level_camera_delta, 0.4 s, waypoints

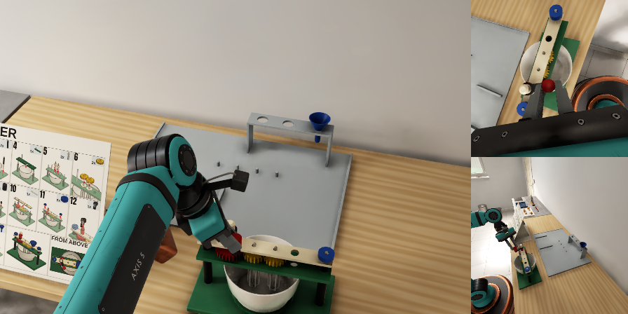R -7 745 703, 45 88 17, 28 4 -96, 21. Base. Camera 1801, 0 62 78, 100 0 0

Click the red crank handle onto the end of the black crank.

R499502500500500500479 B500500500
